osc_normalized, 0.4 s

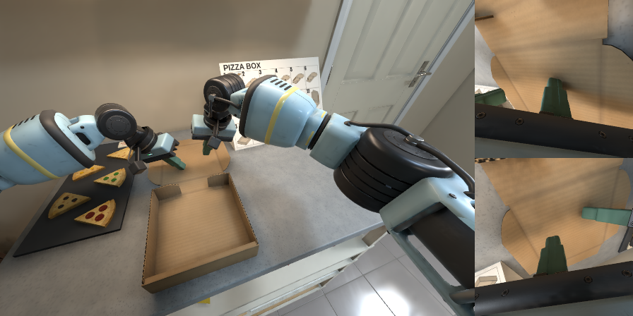R 630 121 58, 20 35 -92, -35 90 27, 0. L 600 202 17, 28 -42 -86, 15 91 -39, 0. Base. Head 3 39. Camera 223 4 361, 78 4 -63, 5 -100 0

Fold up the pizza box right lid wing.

[0.161, -0.425, -0.019, -0.282, -0.101, 0.003, 1.00, 0.000, 0.000, 0.000, 0.000, 0.000, 0.000, 1.00, 0.000, 0.000, 0.000, 0.000, 0.000]
